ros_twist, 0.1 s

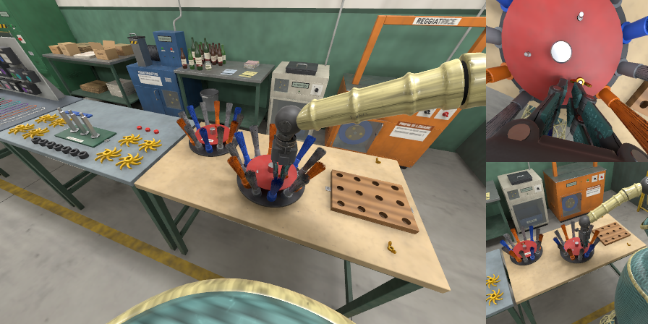R 626 24 138, 0 0 -100, 13 -99 0, 12. Base. Camera 131 23 628, 72 21 -67, 28 -96 0

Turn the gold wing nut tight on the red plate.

twist: {linear: {x: 0.030, y: -0.025, z: -0.004}, angular: {x: 0.01, y: -0.01, z: 1.79}}
gripper: {position: 0.019}
cmd_vel: {linear: {x: 0.000, y: 0.000}, angular: {z: 0.00}}
